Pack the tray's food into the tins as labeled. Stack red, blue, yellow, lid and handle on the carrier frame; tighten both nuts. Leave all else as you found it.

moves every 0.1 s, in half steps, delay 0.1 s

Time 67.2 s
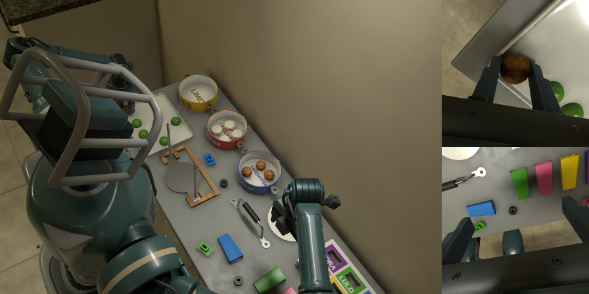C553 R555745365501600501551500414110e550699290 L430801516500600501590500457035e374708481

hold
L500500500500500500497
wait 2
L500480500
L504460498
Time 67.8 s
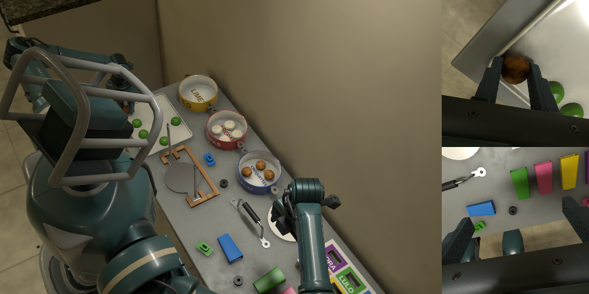C553 R555745365501600500551500414110e550699290 L430800516500600501590500457032e374708481

L519446488
L537446474500498500500
L568460454500496500500
L595478437
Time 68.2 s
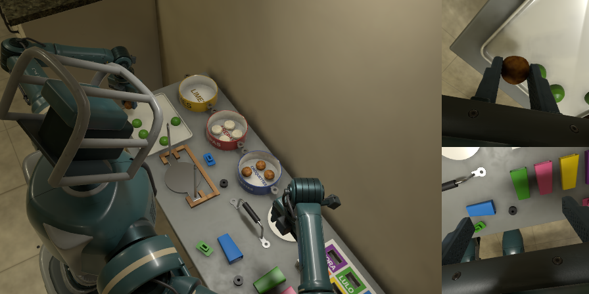C553 R555745365501600500551500414110e550699290 L436790512501600501591500458032e372708480

L610488429499496501500
L610492429
L610492427499496499500
L610492427499496499500e601494540
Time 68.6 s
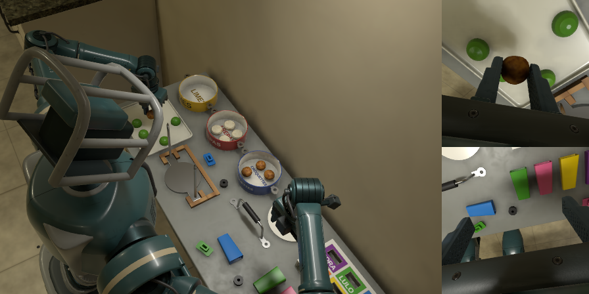C553 R555745365501600500551500414110e550699290 L459787497500600500592500460032e385708488

L611492428500494500500e616492535
L611492428500494500500e622490526
L610492427e624494515
L611492428499496499500e628496505
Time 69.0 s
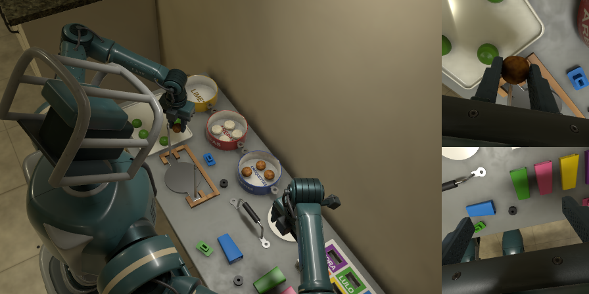C553 R555745365501600500551500414110e550699290 L482785481500600500593500463032e409707495

L611492428500494497500
L610492427
L611490425500496500500
L612490426500496500500
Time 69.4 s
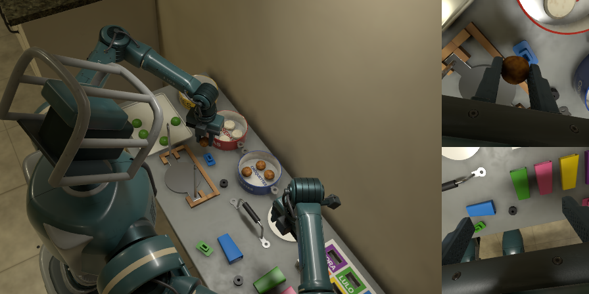C553 R555745365501600500551500414110e550699290 L505784466500600500594500466032e435706494

L611492428499496499500e614502452
L610492427499496499500e609500442
L608492428501496499500
L606496431501496499500
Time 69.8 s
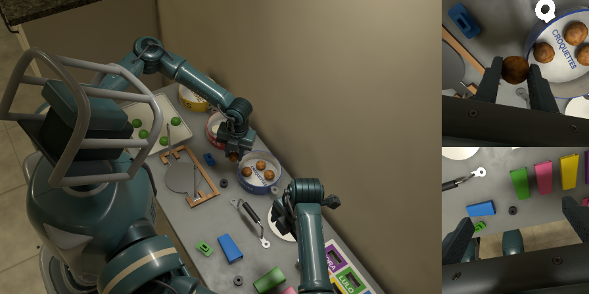C553 R555745365501600500551500414110e550699290 L529782450500600499595500470032e460707484

L585516445
L556538462499498499500
L532558480
L512564495
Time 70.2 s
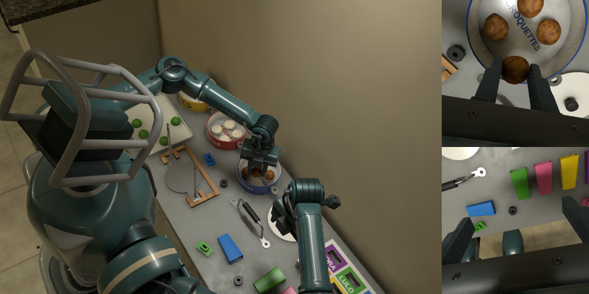C553 R555745365501600500551500414110e550699290 L545787439500600499596500472032e477711470

L503556500
L499540501
L500526500
L500518500
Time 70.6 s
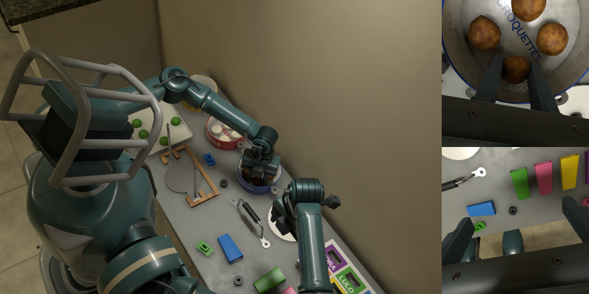C553 R555745365501600501551500414110e550699290 L545797439501600499596499472032e479718466

L500508500
hold
hold
L500500500500500500511
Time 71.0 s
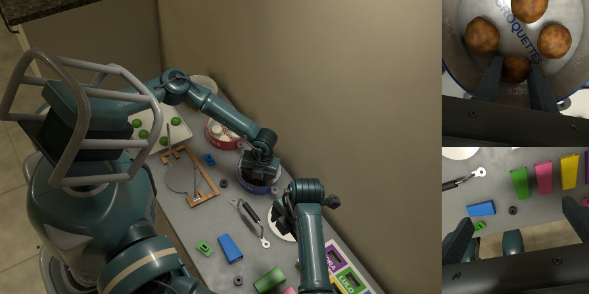C553 R555745365501600501551500414110e550699290 L546799439501600499596499472032e479719466

hold
hold
hold
L500498500
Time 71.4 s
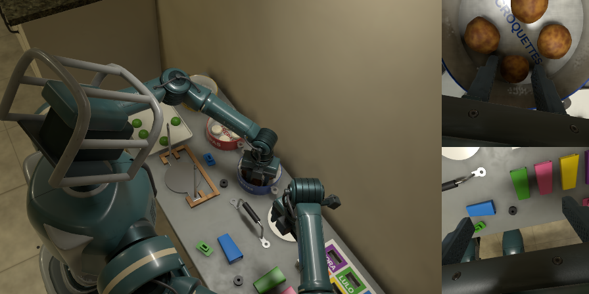C553 R555745365501600501551500414110e550699290 L546799439501600499596499472043e479719466

L500486500
L500470500
L500448500
L500432500
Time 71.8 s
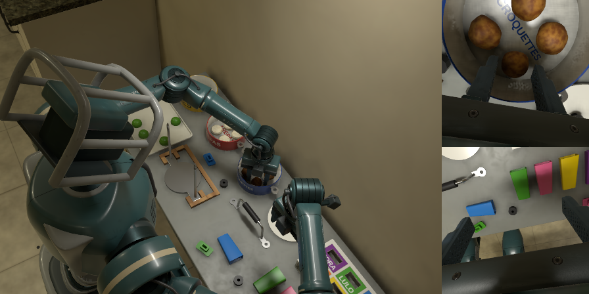C553 R555745365501600501551500414110e550699290 L546795439501600499596499471043e479718467

L500430500
L499438501
L500454500
L500468500
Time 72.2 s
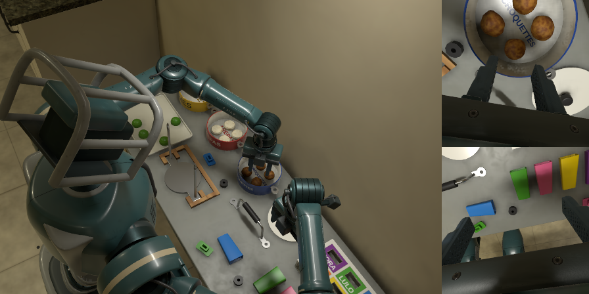C553 R555745365501600501551500414110e550699290 L545781439501600499596499472043e478710469

L500484500
hold
hold
hold
